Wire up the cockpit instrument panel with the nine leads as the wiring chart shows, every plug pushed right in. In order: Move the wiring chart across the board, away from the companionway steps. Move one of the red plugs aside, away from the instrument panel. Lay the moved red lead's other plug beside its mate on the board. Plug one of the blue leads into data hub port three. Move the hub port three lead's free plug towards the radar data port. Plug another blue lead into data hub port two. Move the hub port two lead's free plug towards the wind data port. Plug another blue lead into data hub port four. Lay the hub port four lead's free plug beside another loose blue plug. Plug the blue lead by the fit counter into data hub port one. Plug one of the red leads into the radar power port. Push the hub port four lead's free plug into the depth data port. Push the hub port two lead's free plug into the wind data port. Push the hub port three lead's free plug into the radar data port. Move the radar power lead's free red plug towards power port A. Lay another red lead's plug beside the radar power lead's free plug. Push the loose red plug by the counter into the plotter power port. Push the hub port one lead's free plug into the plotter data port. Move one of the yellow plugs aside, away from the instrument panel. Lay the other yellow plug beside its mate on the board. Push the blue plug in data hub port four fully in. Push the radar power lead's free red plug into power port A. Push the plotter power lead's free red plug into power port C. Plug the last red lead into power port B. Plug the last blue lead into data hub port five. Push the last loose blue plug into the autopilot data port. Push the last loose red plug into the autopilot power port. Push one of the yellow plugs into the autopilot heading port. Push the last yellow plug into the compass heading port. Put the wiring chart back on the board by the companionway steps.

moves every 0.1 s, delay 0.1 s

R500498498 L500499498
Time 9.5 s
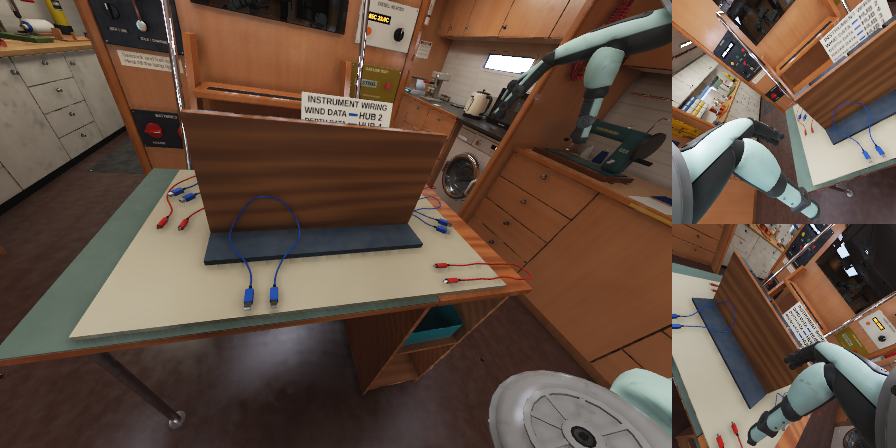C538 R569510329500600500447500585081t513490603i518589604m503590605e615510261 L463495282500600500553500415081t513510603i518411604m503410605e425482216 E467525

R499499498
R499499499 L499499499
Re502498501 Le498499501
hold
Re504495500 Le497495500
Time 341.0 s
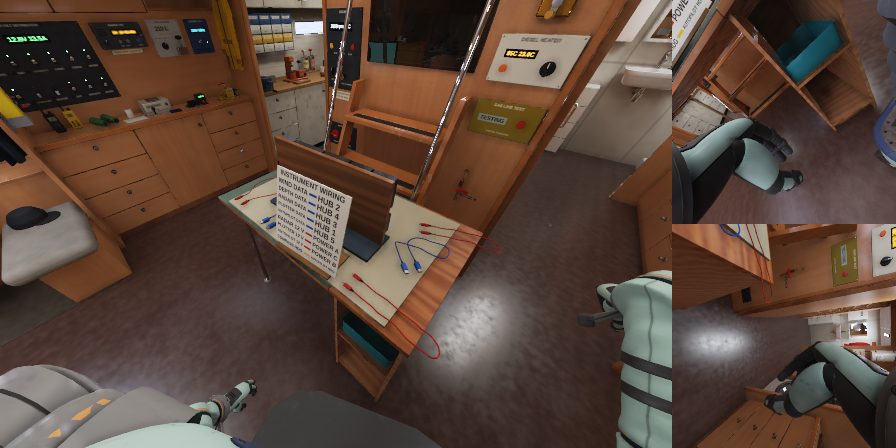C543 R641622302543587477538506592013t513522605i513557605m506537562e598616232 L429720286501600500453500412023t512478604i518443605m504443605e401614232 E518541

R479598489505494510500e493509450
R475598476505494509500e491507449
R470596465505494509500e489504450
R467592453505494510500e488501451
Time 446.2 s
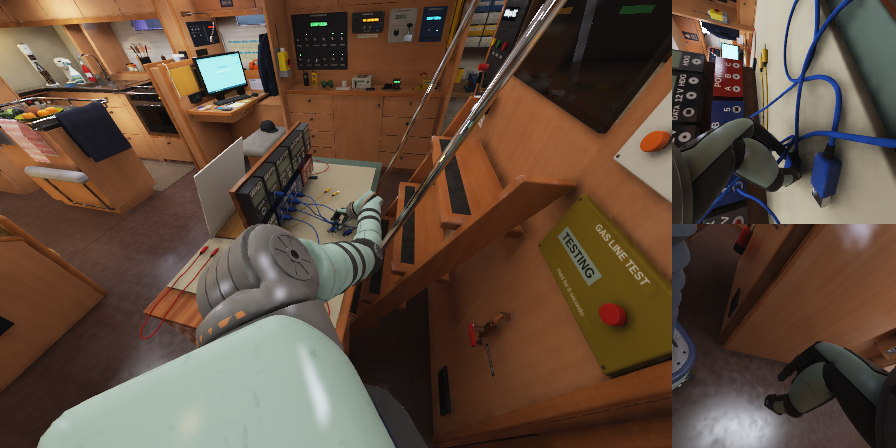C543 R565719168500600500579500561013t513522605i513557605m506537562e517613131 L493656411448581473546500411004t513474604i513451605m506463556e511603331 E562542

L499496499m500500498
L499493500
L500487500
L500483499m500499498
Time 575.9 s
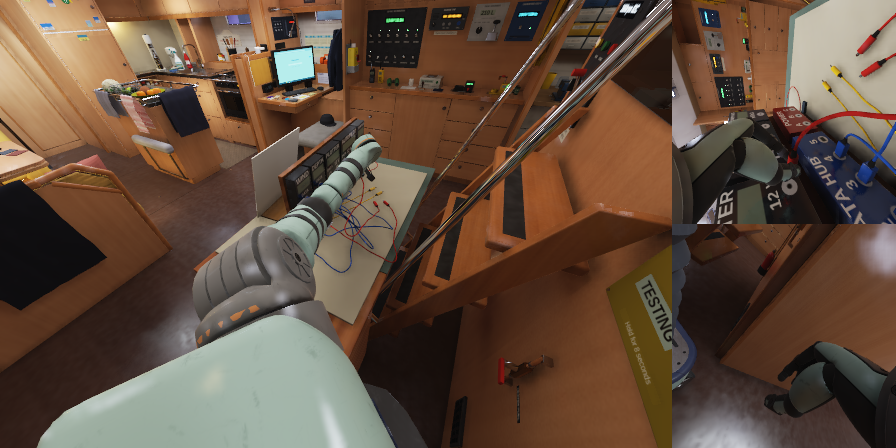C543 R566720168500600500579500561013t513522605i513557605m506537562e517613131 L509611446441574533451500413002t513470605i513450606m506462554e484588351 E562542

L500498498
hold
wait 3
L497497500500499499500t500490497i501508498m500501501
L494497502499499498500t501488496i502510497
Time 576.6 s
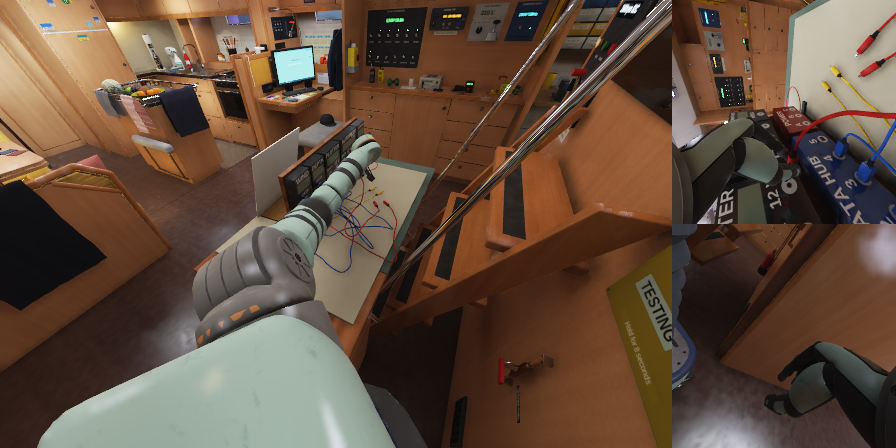C543 R566720168500600500579500561013t513522605i513557605m506537562e517613131 L509611446441574533451500413002t513470605i513450606m506462554e483588351 E562542

L492498503499499498500i502511497m499500500
L492498504499499498500m500499499
L493498503499500498500m500499498
L494497502
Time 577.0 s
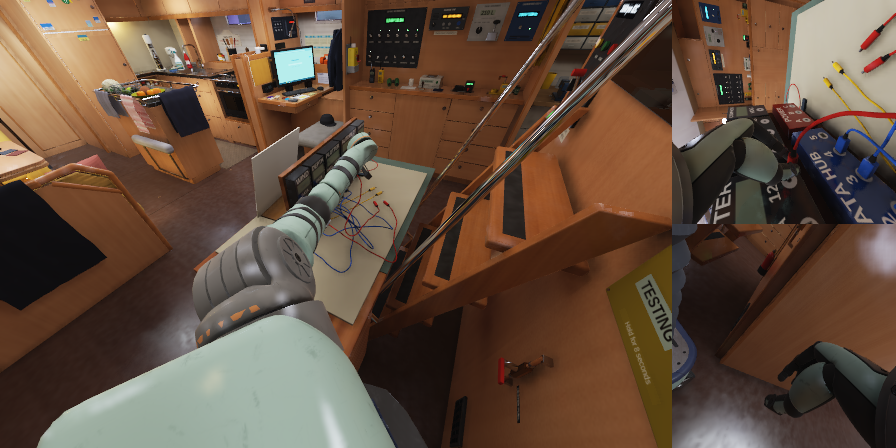C543 R566720168500600500579500561013t513522605i513557605m506537562e518613131 L506611448442576531453500412001t513469605i513449607m505463555e482587352 E562542

L494498502
L496498501
Lt500488496i502514496
Lt500486495i502516495
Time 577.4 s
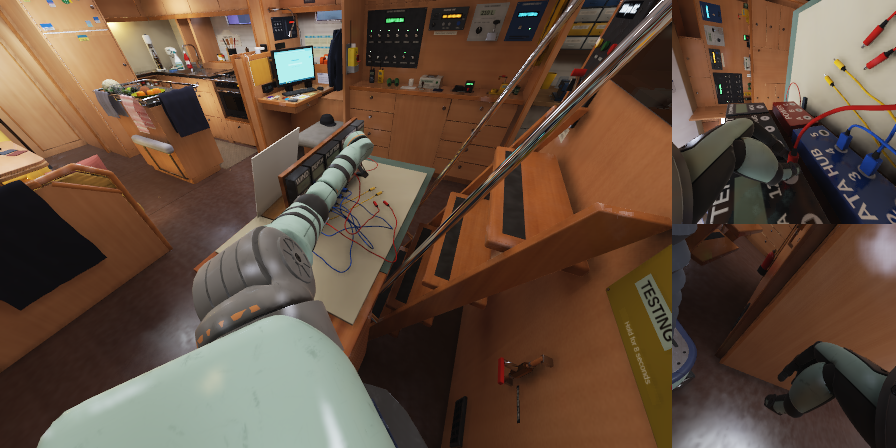C543 R565720168500600500579500561013t513522605i513557605m506537562e517613131 L504611449443577531453500412001t514469605i513449607m506462553e481586352 E562542

Lt500484494i502518494
Lt501482493i503519492
Lt501481492i504520492
Lt501480492i504521492
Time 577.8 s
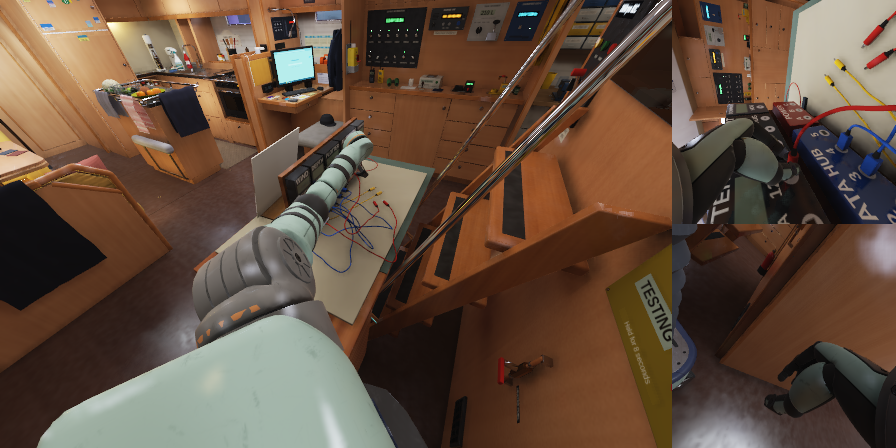C543 R565720168500600500579500561013t513522605i513557605m506537562e517613131 L503611449443577531453500412001t514469605i513450607m506462553e481586352 E562542

Lt501478490i504523490
L499498498t501477490i505524490
L499498497i505525489
Lt501480492i504522491m500500499
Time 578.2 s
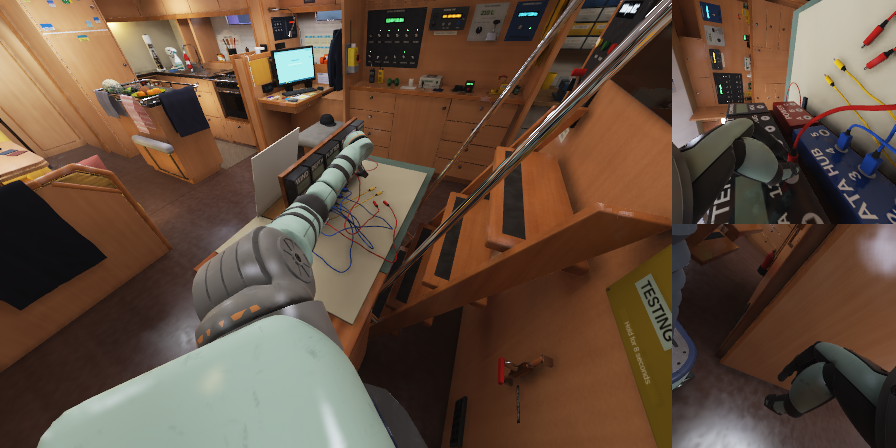C543 R565720168500600500579500561013t513522605i513557605m506537562e517613131 L504610449443576531453500412000t513468605i513450607m506462553e481586352 E562542

L498498499t501487495i503516494
L497498499i503515495
L496498499t501485494i503517494
L495498500t501482493i503519493
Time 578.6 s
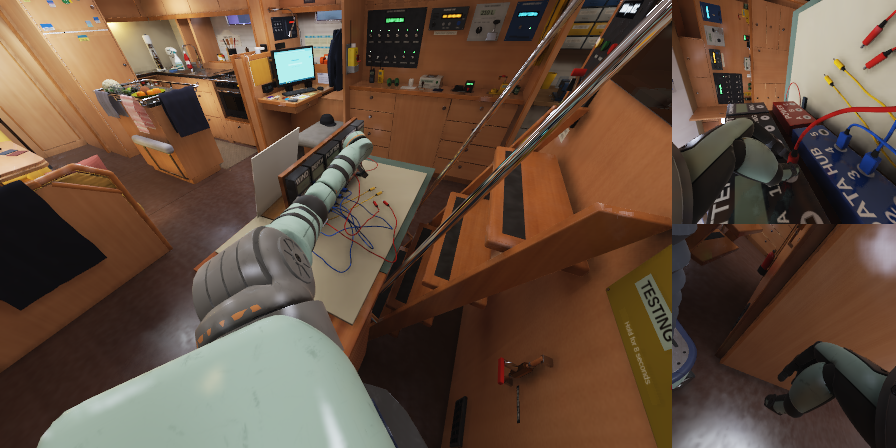C543 R565720168500600500579500561013t513522605i513557605m506537562e517613131 L503610448443577531453500412001t513469605i514450607m506462552e480586352 E562542

L494499501t501480492i502521491
Lt502478491i501523490
Lt502476489i499524488
Lt503477490i501524489
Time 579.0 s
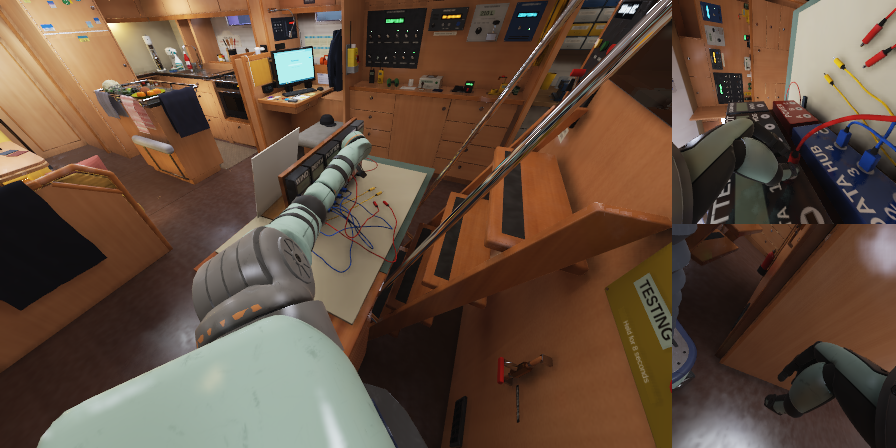C543 R565720168500600500579500561013t513522605i513557605m506537562e517613132 L502610449444577531453500412000t512469604i514450607m506462552e480586353 E562542

hold
hold
hold
hold
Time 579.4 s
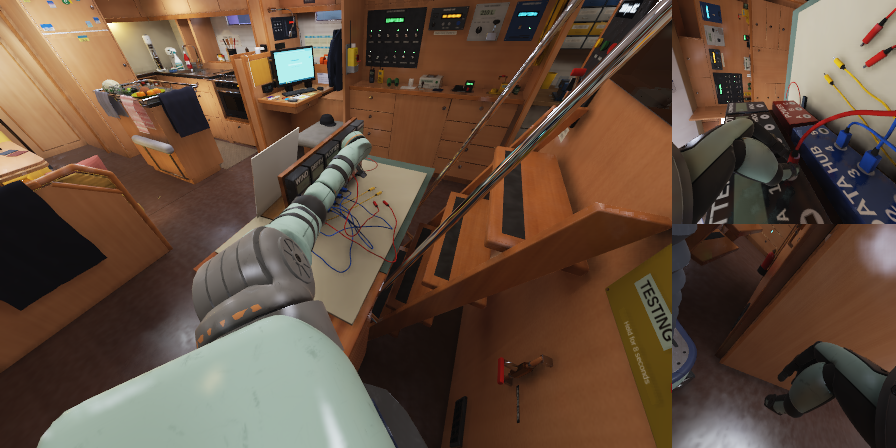C543 R565720168500600500579500561013t513522605i513557605m506537562e517613131 L502611449443577531452500412000t513469605i514450606m506462552e480586352 E562542

hold
L497498500t504472486i504528486m500500501
L496497501t506463477i507537477
L494498501t506462476i507538475
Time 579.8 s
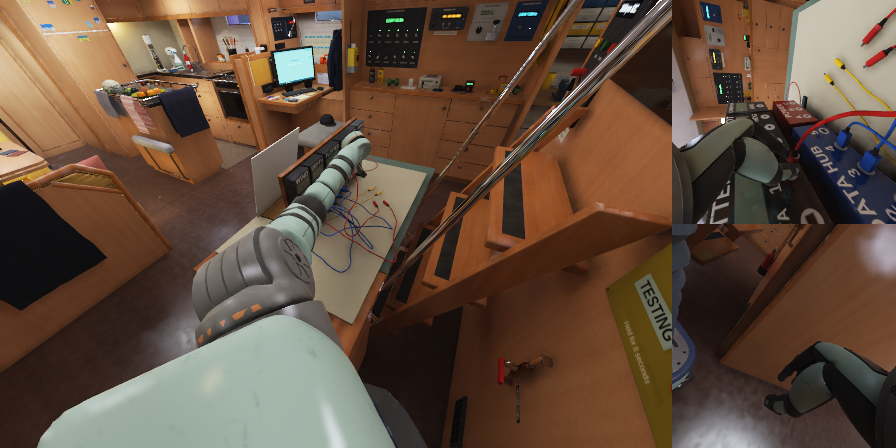C543 R565720168500600500579500561013t513522605i513557605m506537562e517613131 L502610449443577531452500412000t513469604i514450606m506462553e480586352 E562542

L492499502i508538475
L491499502
L490499502500499500500
L490500502
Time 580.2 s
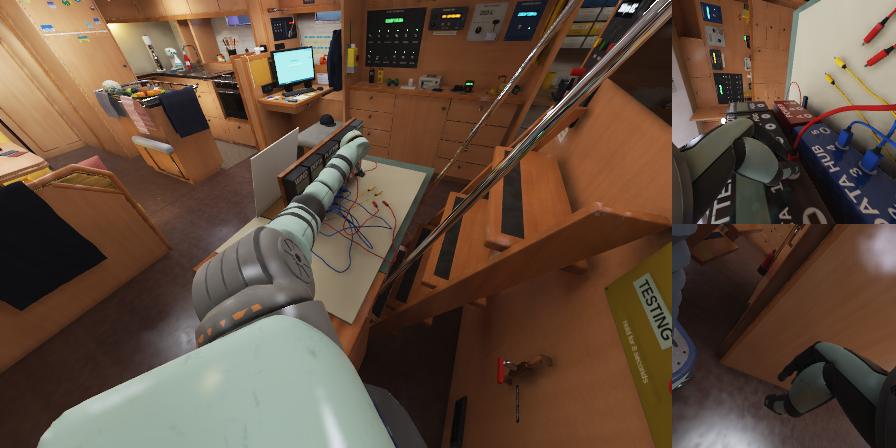C543 R565720168499600500579500561013t513522605i513557605m506537562e516613131 L501610449444577531452500412000t514468604i514450606m506462553e478586353 E562542

L491500502
L493500501
L496500500
hold
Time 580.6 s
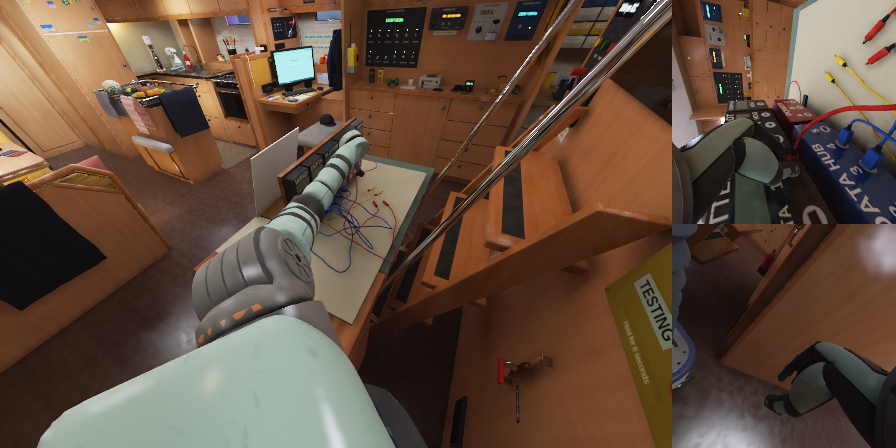C543 R565720168500600500579500561013t513522605i513557605m506537562e517613131 L501610449444577530453500412000t514467604i514450606m506462553e478586352 E562542

hold
hold
L498498499t502480491i503522491
L499497499500500500500t501500500i500501500
L501494498t500501500i499499500
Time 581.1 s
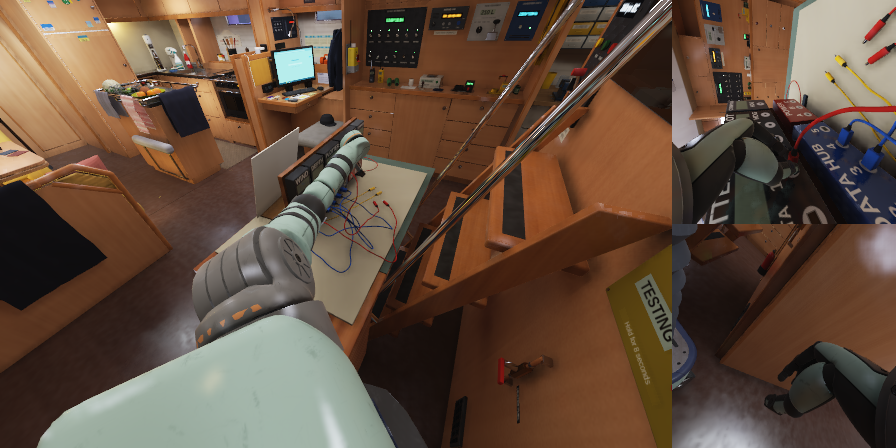C543 R565720168500600500579500561013t513522605i513557605m506537562e517613131 L501610449444577530453500412000t513468604i514450607m506462553e479586352 E562542

L505490496t500499500i499501500
L511486493t499500499i499501499
L518483489t500502500i500499500
L526483485501499501500t499508500i499495499m500499503
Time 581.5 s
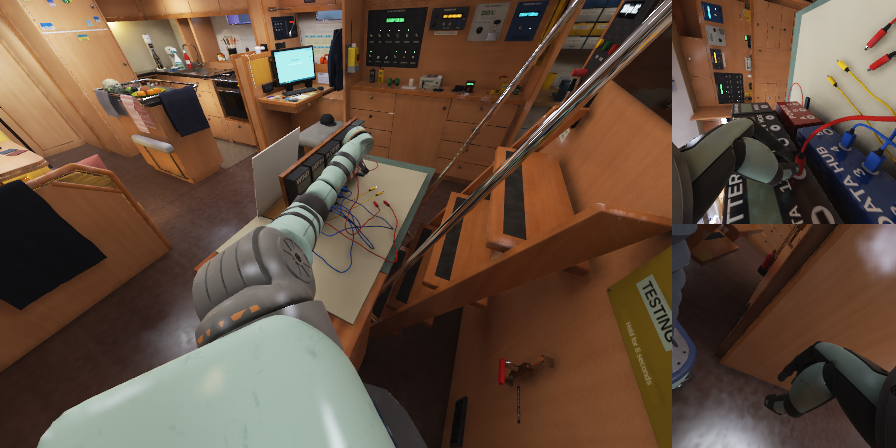C543 R566719168500600500579500561013t513522605i513557605m506537562e518613131 L505606447444577530453500412000t514468604i514449607m506462553e481586352 E562542

L533485482501499502500t499510501i499493499m500501506
L537488481500499502500i499495499m500501504
L537489481501499502500m500501505
L530491484t500502500m500501503
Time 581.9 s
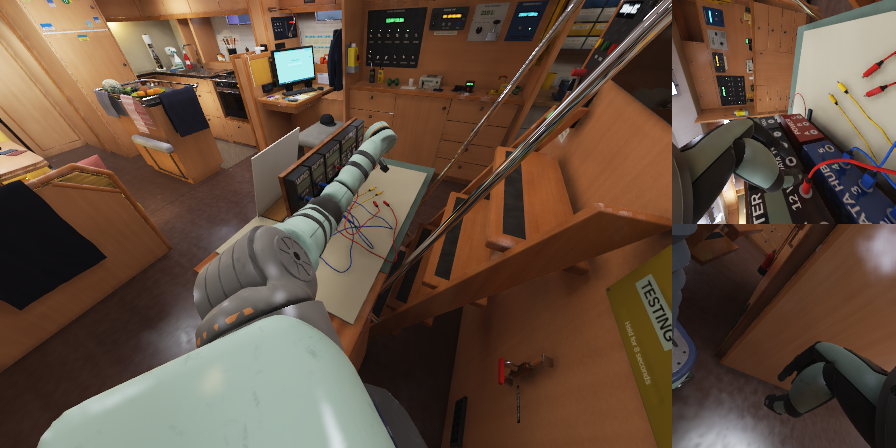C543 R565720168500600500579500561013t513522605i513557605m506537562e517613131 L519601440441575530454500411012t513477605i513443606m506463558e490587351 E562542

L520494489m500501503
L509496494m499500502
Li500501500
hold
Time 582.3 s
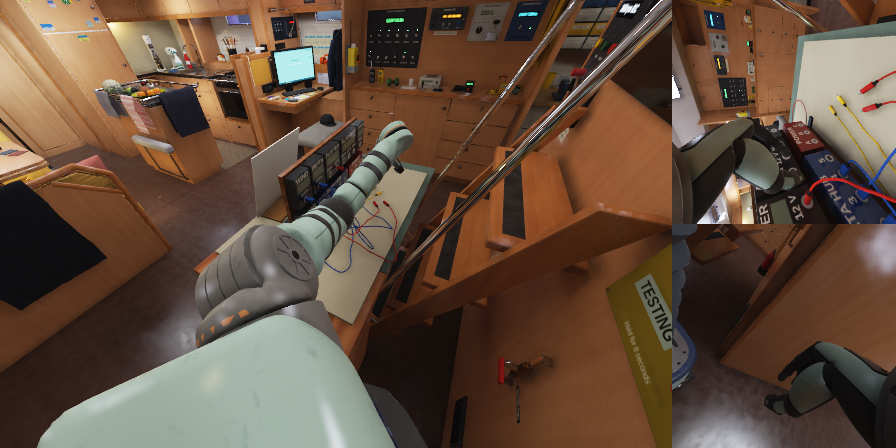C543 R565720168500600500579500561013t513522605i513557605m506537562e517613131 L527599436441574531454500411013t513478605i512442606m505464561e496587349 E562542

Lm500500501
hold
L500498499
L500498495
L499497487
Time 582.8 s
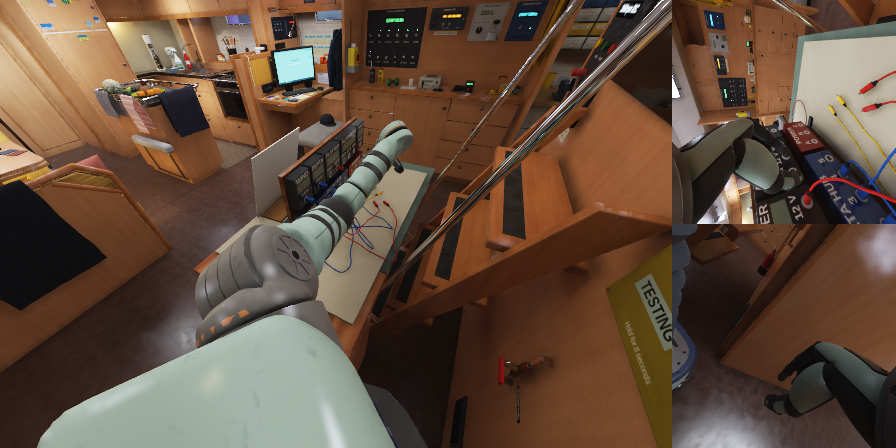C543 R565720168500600500579500561013t513522605i513557605m506537562e517613131 L527599436441575531454500411013t513478605i513443606m505464562e496587349 E562542

L499497476
L499496464
L498495455500499501500
L497496450e501529477
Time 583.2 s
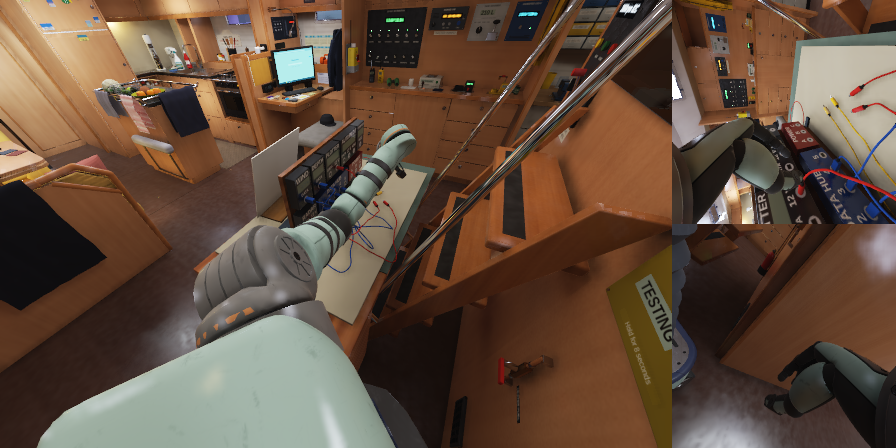C543 R565720168500600500579500561013t513522605i513557605m506537562e517613131 L527598426441575531453501412013t513478605i513443606m505464562e495595345 E562542

L493500450499497501500e501529474
L487505452499496501500e500528471
L482511455499494501500e497528469
L478516457499493501500
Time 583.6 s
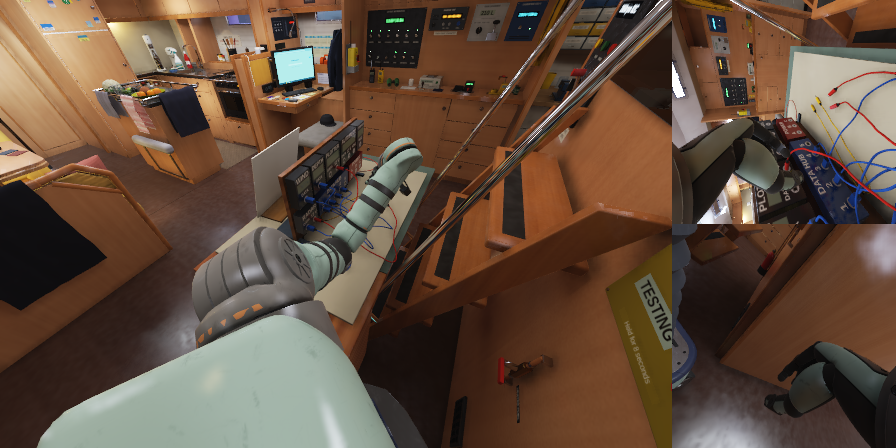C543 R565720168500600500579500561013t513522605i513557605m506537562e517613131 L524599405440574530455501411013t513479605i513443606m505464562e494608334 E562542

L476519459499492501500
L475519460500492501500
L473521461500492501500
L471523465499492500500
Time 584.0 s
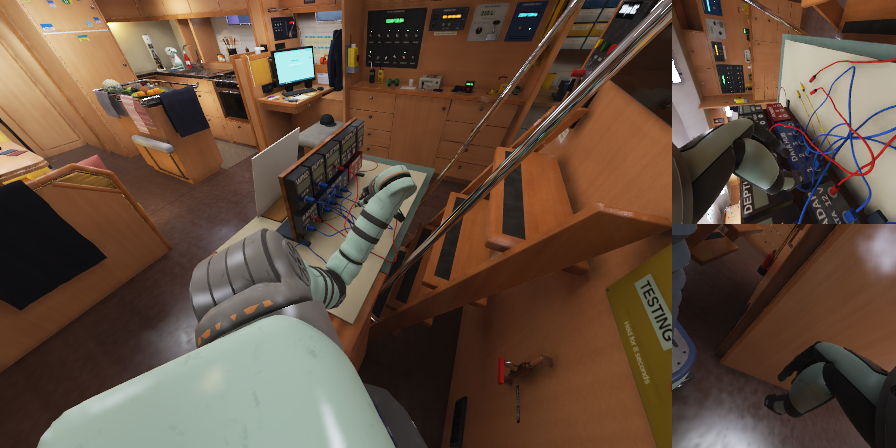C543 R565720168500600500579500561013t513522605i513557605m506537562e517613131 L514607387438574524464501407013t513478605i513443606m505464562e489620319 E562542

L469525469499492500500e474515468
L466527474499492501500
L464528478499492501500
L462527481500493500500
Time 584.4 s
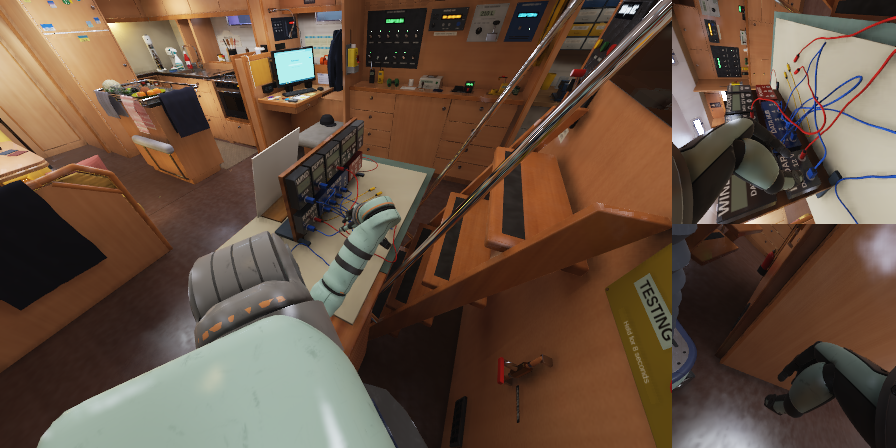C543 R566720168500600500579500561013t513522605i513557605m506537562e517613132 L500618373435574517475501403013t513478605i513443606m505464562e477627304 E562542

L460524486500494500500
L456519492e456497482
L455513498499498500500e447490492
L455509503e451486495
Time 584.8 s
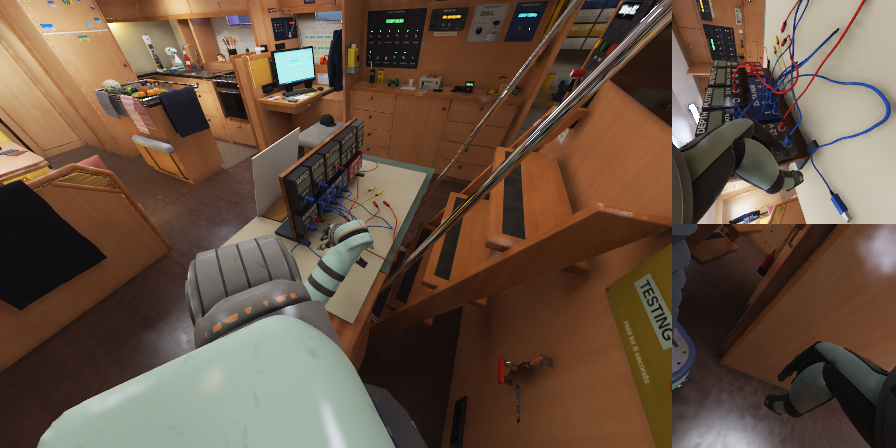C543 R565720168500600500579500561013t513522605i513557605m506537562e517613132 L482629367434574512483501401013t513479605i513443606m505464562e460628293 E562542

L462506505e465488491
L473503503e478492492
L485501501
hold
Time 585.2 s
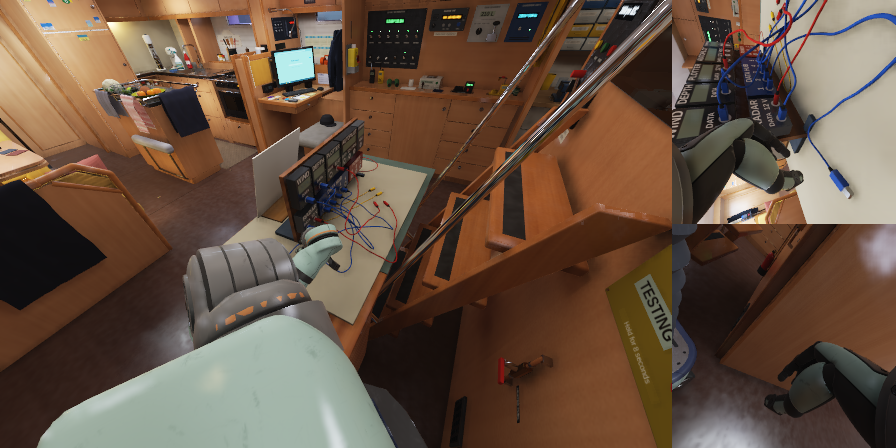C543 R566720168500600500579500561013t513522605i513557605m506537562e518614132 L466633368434575511484500401013t513479605i513443606m505464562e444623290 E562542

hold
L501499501
hold
hold
hold
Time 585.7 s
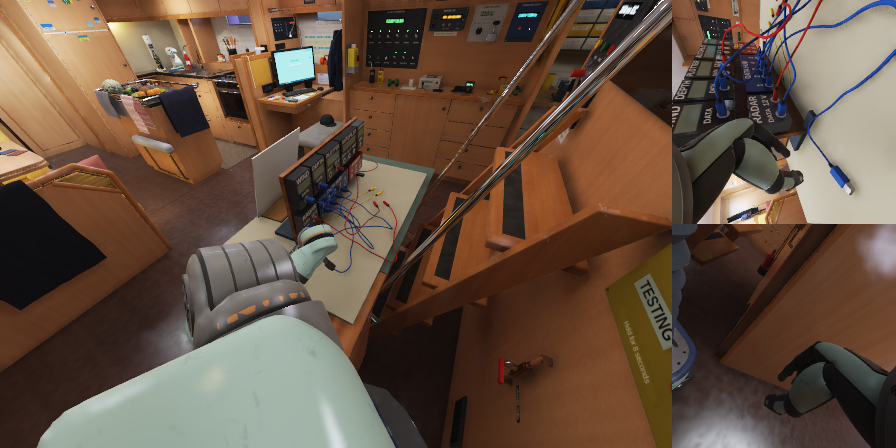C543 R566720168500600500579500561013t513522605i513557605m506537562e518614132 L464633368434575511484500401013t513479605i513443606m505464562e442622289 E562542

hold
hold
L501499501
hold
L501500501
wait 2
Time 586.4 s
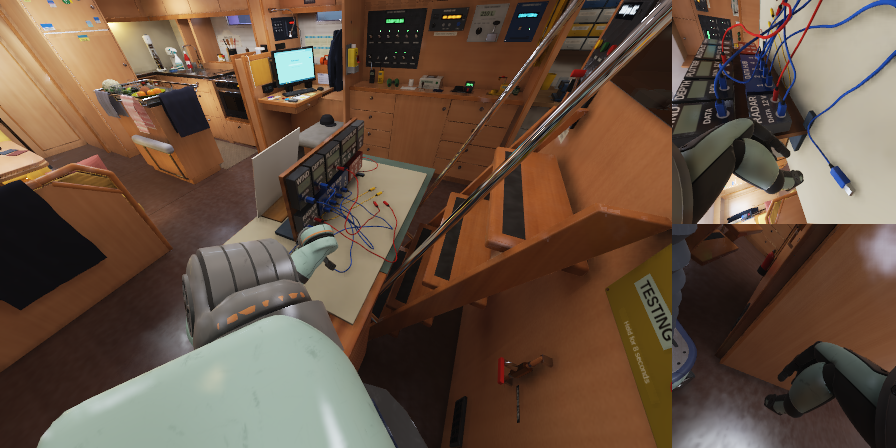C543 R566720168500600500579500561013t513522605i513557605m506537562e518614132 L464633368434575511484500401013t513478605i513443606m505464562e442622290 E562542

L499499500501496499500
L497500500501491496500
L495502500501485493500e512505501
L492503499502480491500e510504505
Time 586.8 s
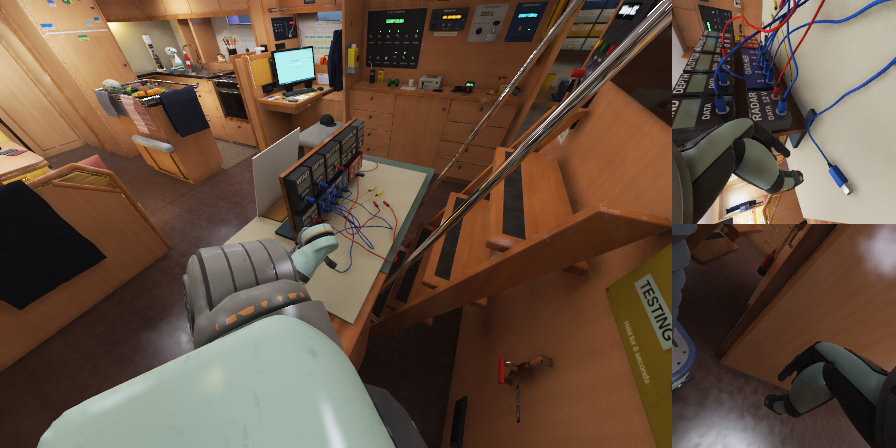C543 R566720168500600500579500561013t513522605i513557605m506537562e518614132 L464633368436576507490501400013t513479605i513443606m505464562e445624289 E562542

L490503500503476489500e516506504
L489504500503474488500e527509501
L489504499503473487500e533509500
L488504498504473488500
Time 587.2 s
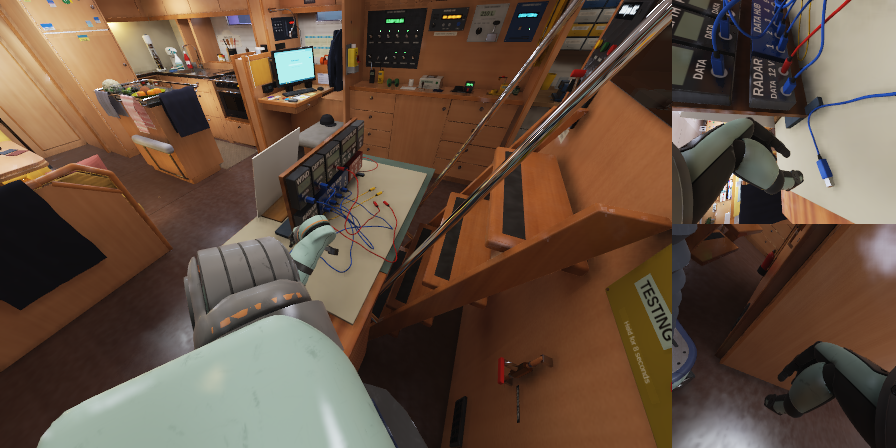C543 R566720168500600500579500561013t513522605i513557605m506537562e518613132 L460636367450586490526503403013t513478605i513443606m505464562e453626290 E562542

L489505497506473489500
L489507497507474490500
L489509498509474492500
L490510498510473493500e517502498
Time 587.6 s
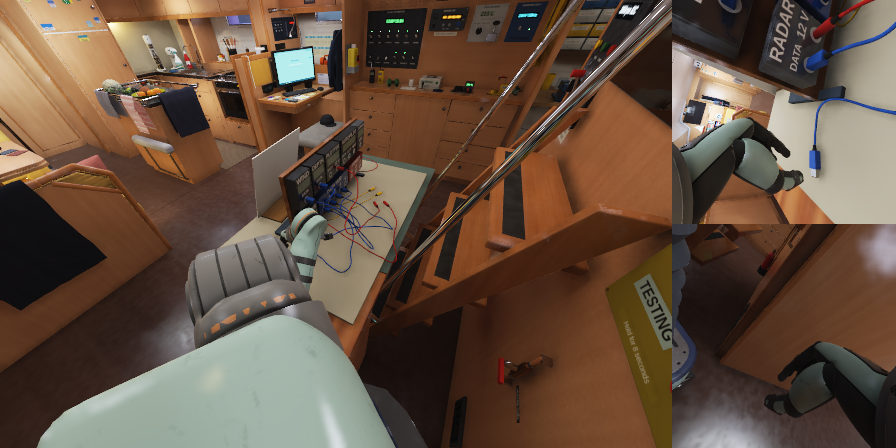C543 R566720168500600500579500561013t513522605i513557605m506537562e518614132 L455639366473595481563502422013t513479605i513443606m505464562e466629290 E562542

L490510497511473493500e515502498
L490511496511474493500e516501497
L491510497510475494500e516501498
L493509497509478495500e509500499
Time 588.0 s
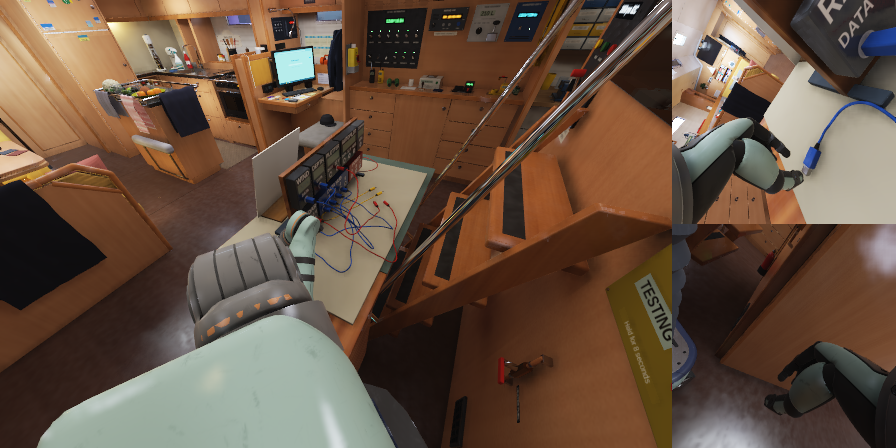C543 R566720168500600500579500561013t513522605i513557605m506537562e518613132 L451644365491599490589503454013t513478605i513443606m505464562e474629289 E562542

L495507498507483496500e501500499
L496504499505489497500
L497501499502495499500
L500499500
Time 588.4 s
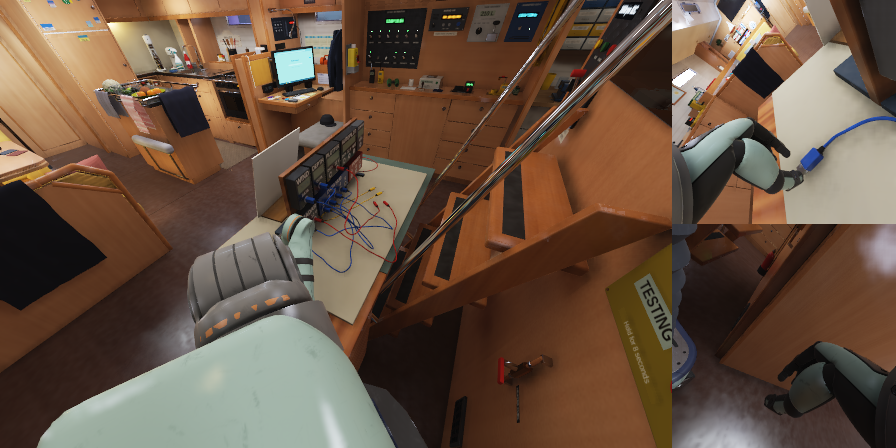C543 R566720168500600500579500561013t513522605i513557605m506537562e518614132 L448648364500600500598500480013t513478605i513443606m505464562e476629289 E562542

hold
hold
hold
L501502503
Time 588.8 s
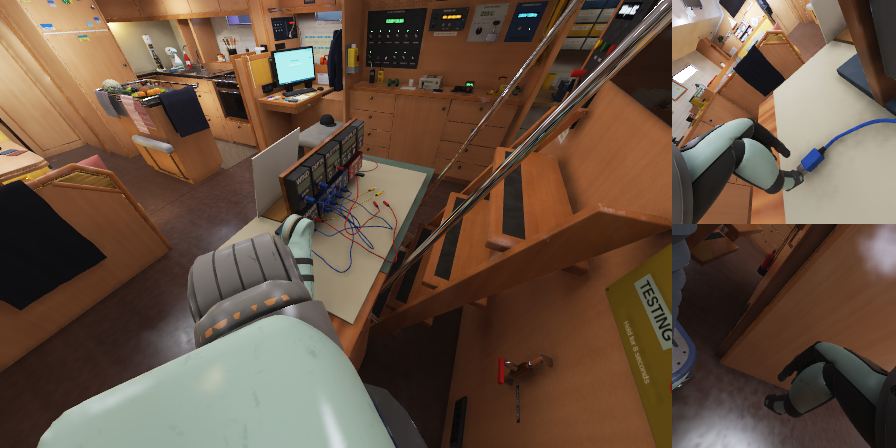C543 R566720168500600500579500561013t513522605i513557605m506537562e518614132 L448648364500600500598500481013t513478605i513443606m505464562e476629289 E562542

L501505505
L501508508
L501510510
L501511508
